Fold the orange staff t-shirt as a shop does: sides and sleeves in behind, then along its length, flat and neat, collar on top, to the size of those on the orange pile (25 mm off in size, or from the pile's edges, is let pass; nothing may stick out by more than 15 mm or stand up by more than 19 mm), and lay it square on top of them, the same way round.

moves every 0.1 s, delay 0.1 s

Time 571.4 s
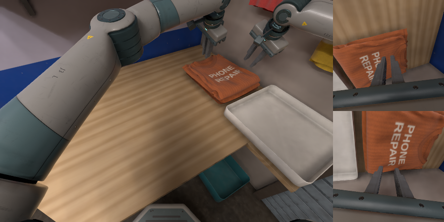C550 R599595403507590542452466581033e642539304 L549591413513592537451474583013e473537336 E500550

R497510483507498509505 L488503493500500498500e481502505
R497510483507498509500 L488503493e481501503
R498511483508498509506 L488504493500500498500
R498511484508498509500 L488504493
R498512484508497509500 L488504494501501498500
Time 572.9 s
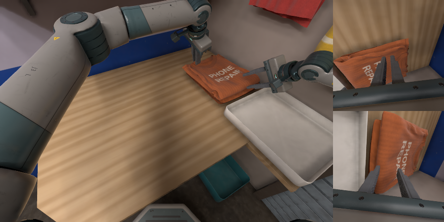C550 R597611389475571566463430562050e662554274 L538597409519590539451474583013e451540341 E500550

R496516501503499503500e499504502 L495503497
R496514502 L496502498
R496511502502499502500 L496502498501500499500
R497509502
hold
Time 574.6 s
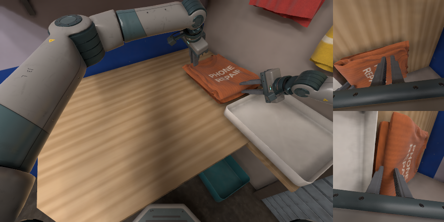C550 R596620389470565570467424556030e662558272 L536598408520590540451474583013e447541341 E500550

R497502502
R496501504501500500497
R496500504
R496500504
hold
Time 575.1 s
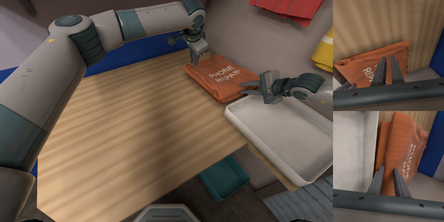C550 R596622390469564570468423556027e662558273 L536598408520590540451474583013e447541341 E500550

hold
R498500502
R498500501500500500495
hold
R499500500
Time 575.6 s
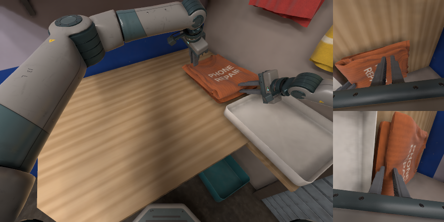C550 R595622391469564570468423555022e662559274 L536598408520590540451474583013e447541341 E500550

hold
R499499500500500500496
hold
R499499499
hold
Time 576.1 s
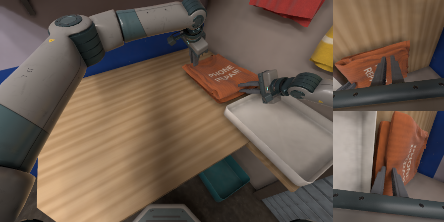C550 R595622391469564570468423556018e661559274 L536598408520590540451474583013e447541341 E500550

R499499498500500499496
hold
hold
R499499499
hold
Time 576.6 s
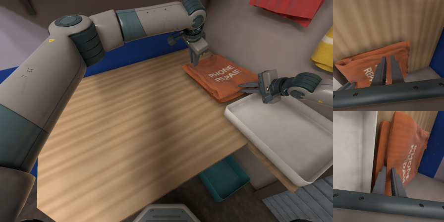C550 R595622391469564570467424556014e661559274 L536598408520590540451474583013e447541341 E500550

R499499499501500500496
hold
hold
R499499499500500500500
hold
R499499499500500500497
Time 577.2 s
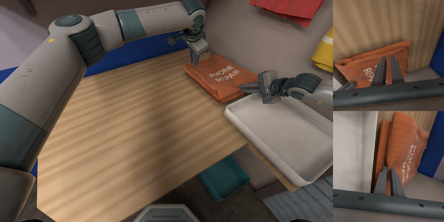C550 R595622391469564571467423555010e661559274 L536598408520590540451474583013e447541341 E500550

R499500499500500500507
R500500498
hold
R500500498500500500497
hold
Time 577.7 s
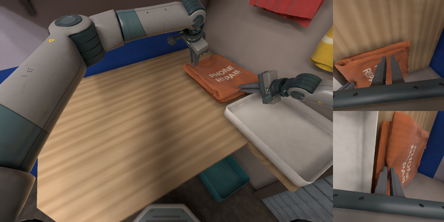C550 R595623391469564571467423555008e662559274 L536598408520590540451474583013e447541341 E500550

hold
R499499499
hold
R499499499500500500490
hold
hold
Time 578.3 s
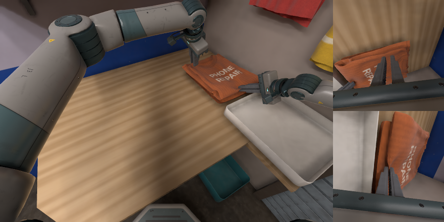C550 R595623390469564570468423555004e662559274 L536598408520590540451474583013e447541341 E500550

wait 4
R499498498499500499500
R500498498498500499500
R501498497497500498500
R502498496495500497500
R503497495494500497500
R503497494494500496500
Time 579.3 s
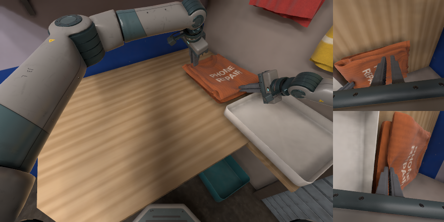C550 R596623390470566569466425557004e661558274 L536598408520590540451474583013e447541341 E500550

R503497494494500496500
R503497494494500496500
R503497493493500496500
R503497493493500496500
R503497493493500496500
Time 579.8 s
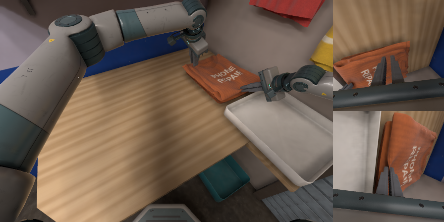C550 R597622388473573563463432563004e661556275 L536598408520590540451474583013e447541341 E500550

R503497494493500496500
R503498495
R502498496496500497500
hold
R500498498498500499500
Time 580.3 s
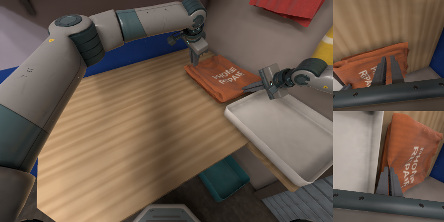C550 R599622386477579557460439568004e660555277 L536598408520590540451474583013e447541341 E500550

hold
hold
hold
hold
R500498498499500499500
R500498497498500498500
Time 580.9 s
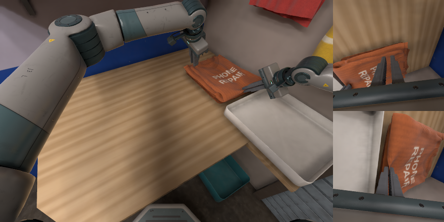C550 R599621386477580556460440569004e660554278 L536598408520590540451474583013e447541341 E500550

R501498496496500497500
R502497495495500497500
R502497495494500496500
R502496495493500496500
R502497495493500495500
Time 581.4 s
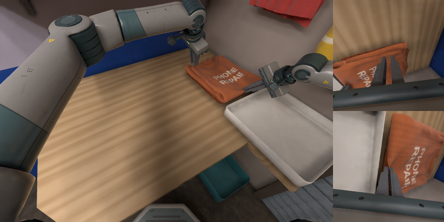C550 R600621385479583552458444571004e660554279 L536598408520590540451474583013e447541341 E500550

R502497494493500496500
R503497494493500495500
R503496495493500496500
R502497496494501496500
R502498496495501497500
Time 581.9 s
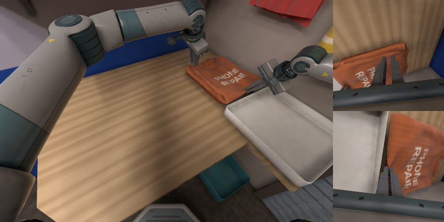C550 R601620384484588545455453576004e658552282 L536598408520590540451474583013e447541341 E500550

hold
R500498498498500499500
hold
hold
hold
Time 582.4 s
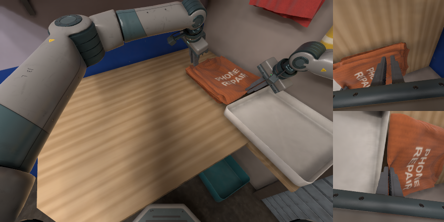C550 R601620383486590541454457578004e657551284 L536598408520590540451474583013e447541341 E500550

hold
R499498498500500499515
R499498498500500499506
hold
R499498499
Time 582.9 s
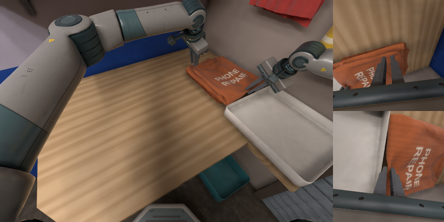C550 R601620383486590541454458578010e657551284 L536598408520590540451474583013e447541341 E500550

R499498499500500500505
hold
R500497498
R500496498
R500495498
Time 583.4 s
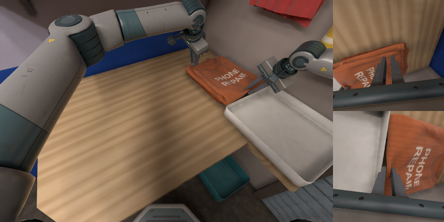C550 R602620383486590541454458578015e657551284 L536598408520590540451474583013e447541341 E500550

R500493498 L500499499
R499489499500500499500
R499484499 L501500499500501500500
R499480500499501498503e497490506 L501501499500501499506e503503500
R500478501499501497500 L502501499e504502500
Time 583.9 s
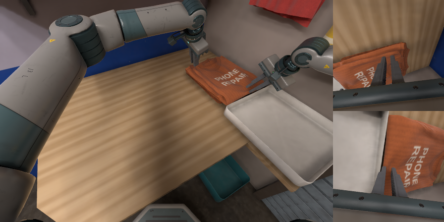C550 R602616383487590541454458578018e657550284 L537599408520590540451474583013e447541341 E500550

R499478504498501497500 L502502499500501499506
R498480509498502496500 L502502499500502499500
R497483516498502496505 L503503499499502499500
R496485523498503496500 L503504499499502498500
R494486529498502496500 L504503500499502498504
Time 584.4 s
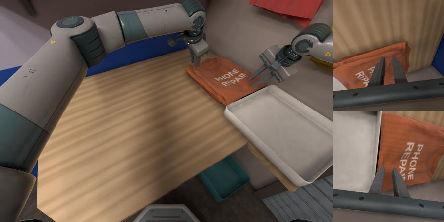C550 R602609386492592539454462580023e655546288 L538600408522590539452475584021e448542341 E500550

R493488533499503496500 L504504499
R492490535499503495504 L504503499500502498503
R491492536499503495500 L504503499500502498500
R490494535499503495503 L504503500500502498500
R489495533498502495500 L504503500500502498500
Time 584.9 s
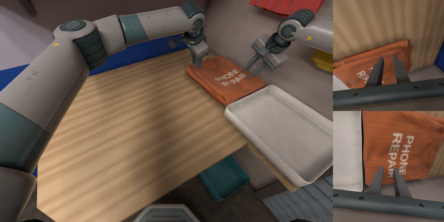C550 R599606399498593537455467583030e647543300 L540602408525589537454477586028e448544341 E500550

R489497531498503495500 L504503499500502498504
R490498530498503495500 L504503499
R489498530498503494504 L504503499499502498503
R489498529498503494500 L504503499
R488499529498503494503 L504503499499502498500
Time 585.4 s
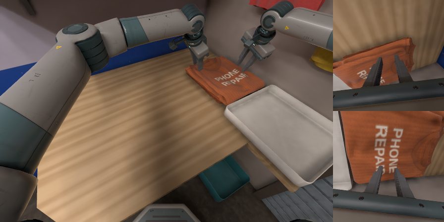C550 R595605411505594533456472585034e635542313 L542603409528589536456479587035e449546341 E500550

R488499529498503494500 L504503499
R488499528498503494500 L504503499500502499505
R488499526498503495500 L504503499500502499500
R489499524499502495504 L503503499500502499500
R490499521499502496500 L503502499500502498500
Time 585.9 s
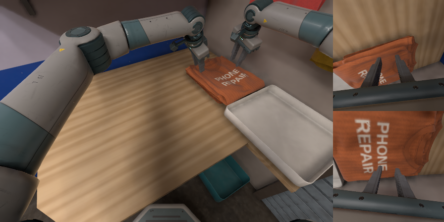C550 R591606422513595530457478588041e621541324 L544605409530589535457480588040e450547341 E500550

R491499517499502496503 L502501499500501499504
R492499513 L502500499500501499500
R493499510 L501500499
R496499506500501499500
hold
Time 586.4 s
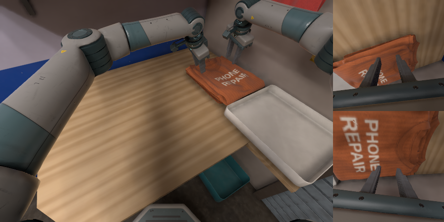C550 R589606429517594528458481589044e610541330 L545606409532588534458481589044e450549341 E500550

R498499500
hold
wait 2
L499499499
L500499500
hold
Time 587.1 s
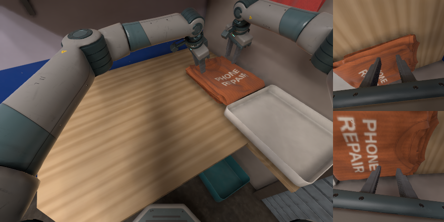C550 R588606429518594528459481589044e608541331 L545606409532588534459481589044e450549341 E500550

hold
hold
hold
B501499501
B507493506
B517482515
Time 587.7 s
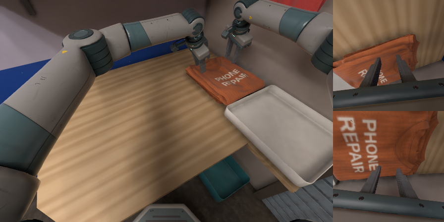C550 R588606429518594528459481589044e608541331 L545606409532588534459481589044e451549341 E500550

B527470523
B532465527
B531467526
B523476520
B510488510
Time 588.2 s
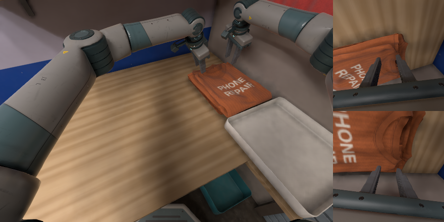C550 R588607429517595527459482589044e606541328 L545607409532589534459481589044e450549339 E500550

hold
hold
hold
hold
hold
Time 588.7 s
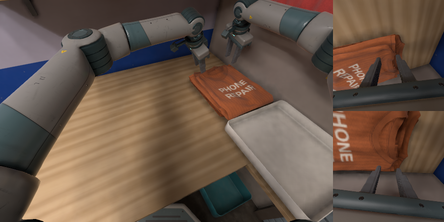C550 R588605429518594528459481589044e609541331 L545605409532588534459481589044e451549342 E500550

hold
hold
hold
hold
hold
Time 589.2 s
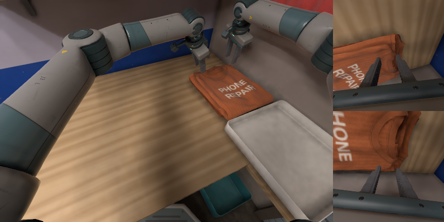C550 R588606429518594528459481589044e608541331 L545606409532588534459481589044e451549341 E500550

hold
hold
hold
R500500500500500500492 L499500500500500500492
R501502501 L500502502
R502505504499500499500 L502505504499500499500
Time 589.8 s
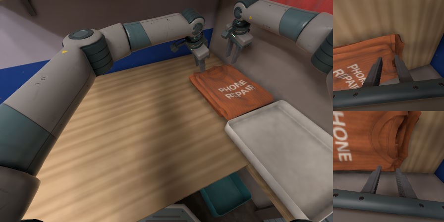C550 R588606429518594528459481589036e608541331 L545606409532588534459481589036e451549341 E500550

R502508506 L503508506498500499500
R503510507498500498500 L504510507
R503512507498500498500 L504512507497500499500
R503512507498500498500 L504513506
R503513506498500498500 L503514506497500499500
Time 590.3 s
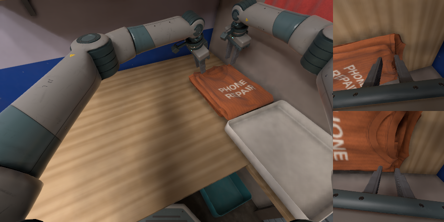C550 R590610432519595526458484590036e604543333 L547610412533589532459484590036e455551340 E500550

R502514504498500498500 L502515505
R502514503 L502515504497499499500
R501514502499500498500 L502514502
R501513501 L502514501
R501513499 L502513500
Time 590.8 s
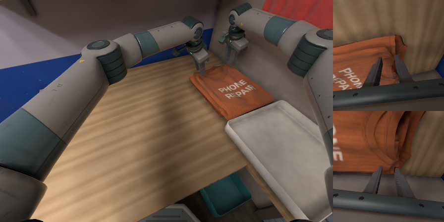C550 R591616434521595523458487590036e598546335 L548616414534590528458487590036e460555340 E500550

R500512499 L501512499
R499511498 L500510499
R499509498 L499508499
R499506498 L499507499
R499504498 L499505499
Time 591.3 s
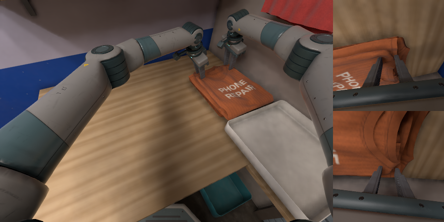C550 R591621434521595523458488590036e597549336 L549621414534590528458488590036e461558339 E500550

L499503499
hold
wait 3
R499500499 L499500498
L499501498
R499501498
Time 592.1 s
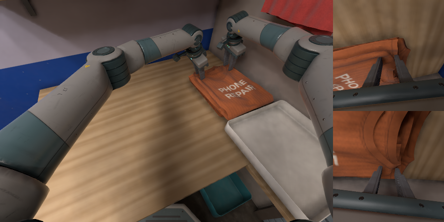C550 R591622435521595523458487590036e597550336 L549622415534590528458488590036e462559339 E500550

R499502498 L499502499
L499502499
R499502498 L499503499
hold
hold
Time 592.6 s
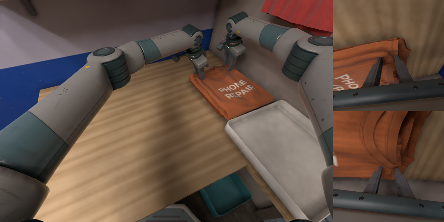C550 R591623435521595523458487590036e597551336 L549622415534590528458488590036e462560339 E500550

R499501499
hold
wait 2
R499501498499500499500 L499502499499500500500
R499501498497500499500 L499502499497500499500
R499502499496500498500 L499502499496500498500
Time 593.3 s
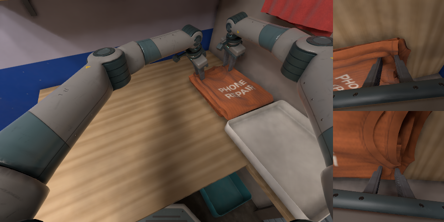C550 R591623435522595523458488590036e596551336 L549623415534590528458488590036e462560339 E500550

R500502498495500498495 L499503499495500498497
R500502497496500498500 L499502498496500498500
R500501497497500498496 L499502498497500499494
R501501496 L500502497
R501500496499500499496 L500501497500500500497
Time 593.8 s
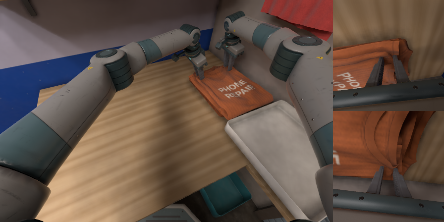C550 R591623435524595518458494590027e590552338 L549623415537590522457495590027e464561339 E500550

R501501495 L500501496
R501500495500500500496 L500501496500500500495
R501501495 L501501496
R501500495 L500501496
L500501496
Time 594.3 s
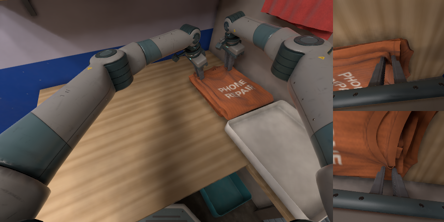C550 R592623433524595517457495590019e591551338 L549623414537590522457495590019e463561339 E500550

hold
hold
L500501497
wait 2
R501501496500500500494 L500501497500500500495
L501501496500500500492
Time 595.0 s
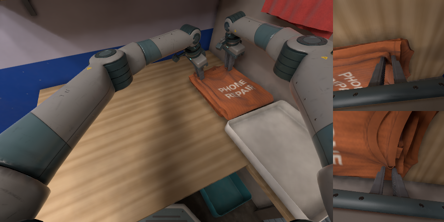C550 R592623433524595517457495590019e592551337 L550623413537590522457495590019e463561339 E500550

R502501495500500500497 L500501496
R502501495500500500495 L500501496500500501497
L500501496
R502501495500501500497 L500501496500500500503
hold
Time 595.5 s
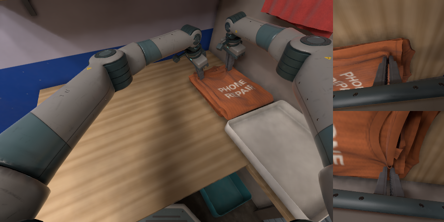C550 R592623432524595517457494590003e594551337 L550623412536590522457495590006e463561339 E500550

R501501496500500500505 L500501496
hold
hold
hold
hold
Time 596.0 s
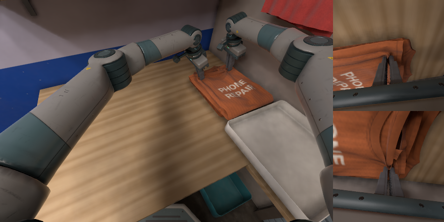C550 R592623432524595518457494590006e595551336 L550623412537590523457495590008e462561339 E500550

R500500497499501499495 L500501498500501500495
hold
hold
R500501498500500500500
hold
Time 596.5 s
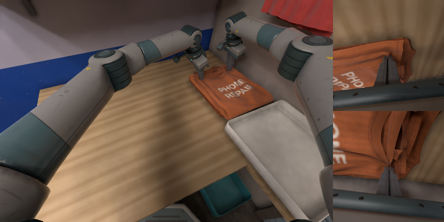C550 R593623432525595517458495591002e594551337 L550623412537590522458495591003e462561339 E500550

hold
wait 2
R500499498 L499500498
R500498498 L499498498500499501500
R500496498 L499496499
R499494498501500500500 L498494499501499501500
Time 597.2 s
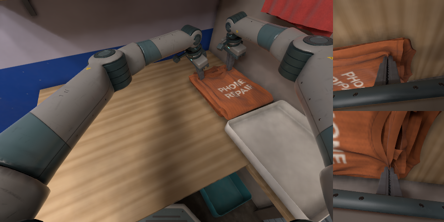C550 R593623432524595517457495590002e595551337 L550623412536590522458495590003e462561339 E500550

R499492498502500501500 L498493500502500501500
R498492499 L497492500502500501500e501493500
R498492500502500501500 L496492501502500501500
R497493502503500501500 L496493501503500502500
R497493503503500501500 L495494502
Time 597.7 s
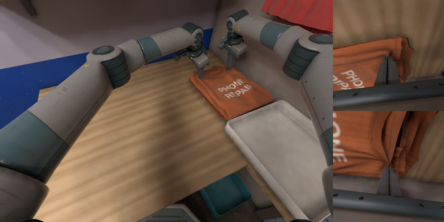C550 R592621432523595519457492590002e597549336 L550621412535590524457492590003e462559339 E500550

R497494504503500501500 L495495502503500501500
R497495503503500501500 L495495503503500501500
R497496502
R497497501 L497497501
hold
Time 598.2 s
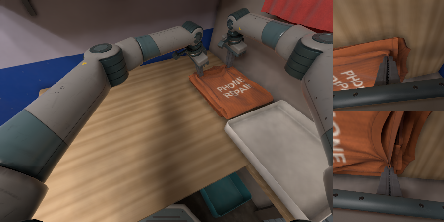C550 R591620433522595522458489590002e598549335 L548620413534590527458488590003e460557339 E500550

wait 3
R499498499 L498498499
R498497500501501501500 L497497500
R497496501 L496496502501500501500
R496495503 L495495503
R496494504501500500500 L494495504
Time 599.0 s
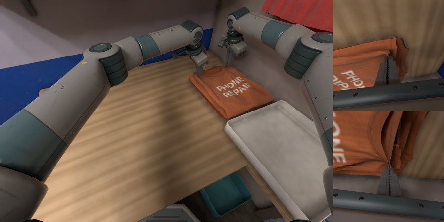C550 R591619434521595523458488590002e597549336 L548619414533590528458488590003e460557339 E500550

R496494504501500500500 L493495504501500500500
R496495505502500500500 L493496505501500500500
R496496505 L493496505502500500500
R495497505502500501500 L493497505
R495498505 L492498505
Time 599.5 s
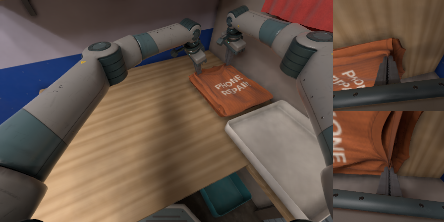C550 R590618437521595524458486590002e595548336 L546618416533590529458486590003e460556340 E500550

R495499505 L492499505501500501500
R495499505501500500500 L492500505
R496500505 L492500505
R496500505502500500500 L493500504501499500500
R496500504 L494500503
